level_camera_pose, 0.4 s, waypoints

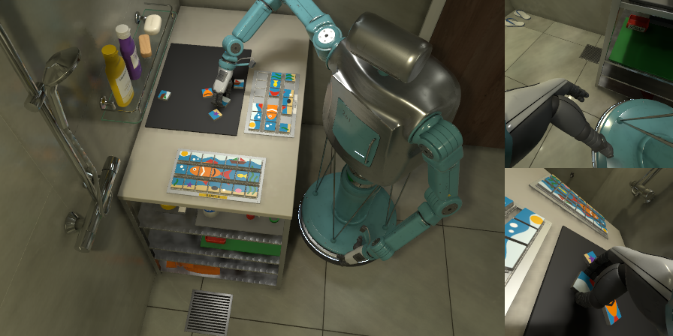R -118 1395 1218, 0 100 0, -52 0 -85, 38, tips 15 20 124, 21 72 126, 4 73 126. L 388 1747 739, 4 75 66, 69 -50 52, 96, tips 15 12 123, 21 -106 124, 4 -106 125. Base. Camera 2219, 0 84 54, 100 0 0
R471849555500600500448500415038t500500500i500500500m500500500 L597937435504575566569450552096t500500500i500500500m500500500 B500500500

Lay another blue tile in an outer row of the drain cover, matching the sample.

R471848555500600500448500414021t501513498i500493499m500496499
